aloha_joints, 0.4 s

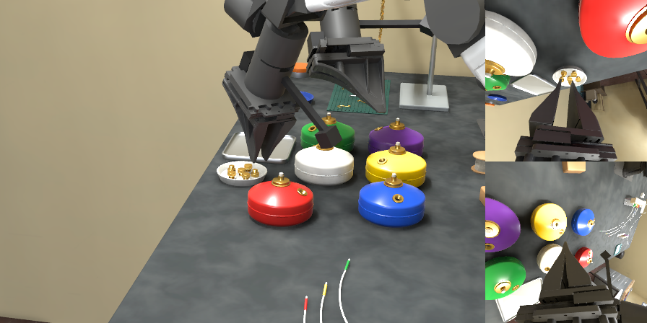R joints 19 9 107 62 52 5, 280 -109 108, -18 59 -79, -20 76 62, 0. L joints 42 42 66 45 87 -9, 445 -50 46, 31 -34 -89, 78 63 3, 17. Camera 342 1004 454, 11 -92 -37, -99 -13 1
[0.734, 0.729, 1.156, 0.783, 1.521, -0.153, 0.23, 0.336, 0.149, 1.865, 1.089, 0.905, 0.090, 0.00]

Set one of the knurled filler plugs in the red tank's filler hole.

[0.696, 0.761, 1.170, 0.719, 1.490, -0.149, 0.23, 0.336, 0.149, 1.865, 1.089, 0.906, 0.090, 0.00]
